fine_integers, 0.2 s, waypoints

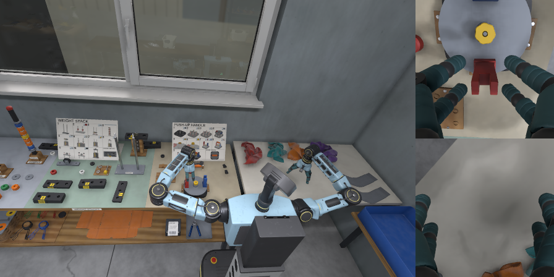R 378 -381 207, -1 0 -100, 65 76 -1, 112, tips 19 -66 131, 19 66 131, -19 66 131, -19 -66 131. L 424 327 131, 1 -11 -99, -100 -6 0, 40, tips 19 28 131, 19 -28 131, -19 -29 131, -19 29 131. Base. Camera -508 393 1236, 76 -12 -64, -7 -99 10
37800,-38104,20709,-10787,-29458,76,11170,1858,-6591,13113,1857,6576,13119,-1857,6576,13119,-1857,-6580,13117,42447,32733,13096,22291,-21025,1246,4013,1877,2834,13100,1857,-2799,13094,-1857,-2874,13082,-1857,2870,13086,0,0,0

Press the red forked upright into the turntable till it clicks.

37790,-38138,20703,-10707,-29496,26,11170,1858,-6583,13117,1857,6567,13123,-1857,6567,13123,-1857,-6567,13123,42440,32732,14549,22192,-21118,1224,4043,1876,2794,13124,1857,-2837,13100,-1857,-2960,13087,-1857,2956,13091,-21,26,-1
